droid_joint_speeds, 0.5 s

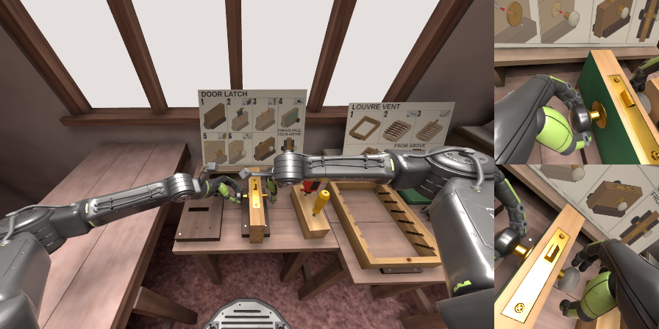R joints 88 34 -99 116 52 -81 86, 461 -87 117, -9 -5 -99, 100 1 -9, 55, tips 15 12 124, 24 82 125, 6 82 125, -10 40 66, -21 39 60. L joints 60 47 -80 112 50 -41 93, 467 35 88, -14 -71 -69, -98 -2 22, 39, tips 15 -19 124, 24 -72 125, 7 -73 125, -10 -43 56, -22 -42 51. Torso joints 419. Base. Head 0 43. Camera 106 2 593, 72 0 -69, 0 -100 0

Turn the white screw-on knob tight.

[-0.14, -0.03, -0.12, -0.16, -0.18, 0.17, 0.01, 0.42, 0.000, -0.004, 0.000, 0.000, 0.000, 0.000, 0.000, 0.000, 0.000, 0.000, 0.000, 0.000, 0.000, 0.000, 0.000, 0.00, 0.00, 0.00, 0.00, 0.00, 0.00, 0.00, 0.75, 0.000, 0.000, 0.000, 0.000, 0.000, 0.000, 0.000, 0.000, 0.000, 0.000, 0.000, 0.000, 0.000, 0.000, 0.000, 0.001, 0.000, 0.000, 0.000, 0.00, 0.00]
